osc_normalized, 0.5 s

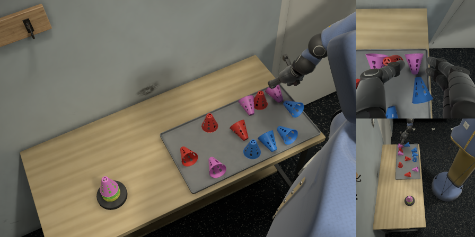R 493 -725 120, 40 -24 -89, -55 -83 -2, 52, tips 0 -38 177, 15 36 178, -15 37 178. Base. Camera 55 487 1570, 39 -45 -80, -82 -57 -8

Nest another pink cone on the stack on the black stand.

[0.016, 0.015, -0.171, 0.001, 0.000, -0.007, 0.31, 0.000, 0.000, 0.000, 0.000, 0.000, 0.000, 0.000, 0.000, 0.000, 0.000, 0.000, 0.000]
